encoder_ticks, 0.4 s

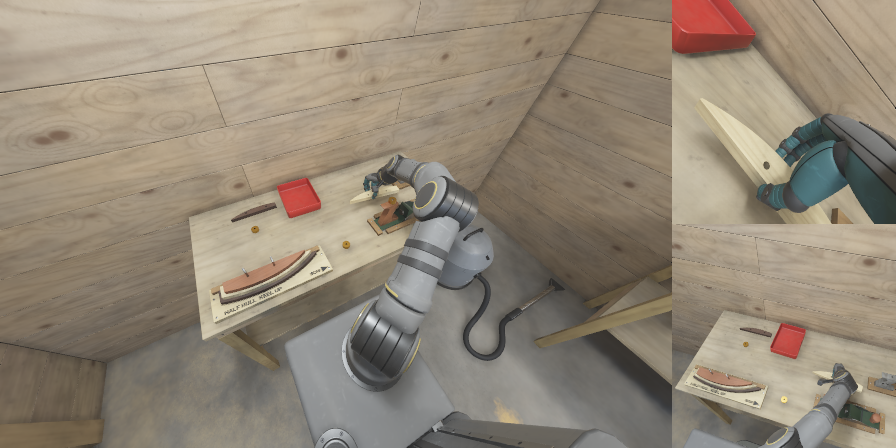R joints 62 50 34 79 0 29 -46, 542 -293 940, 0 0 -100, 100 2 0, 28, tips 13 16 104, 18 57 105, 4 57 105. Torso joints 587. Base. Camera 8 124 1554, 57 -28 -77, -44 -90 0
2753,2616,2438,2943,2050,2378,1527,28,13,16,104,18,57,105,4,57,105,587,0,0,2048

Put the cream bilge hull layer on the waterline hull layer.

2829,2522,2561,2952,2084,2571,1385,13,15,33,100,18,46,102,4,49,102,587,0,0,2048
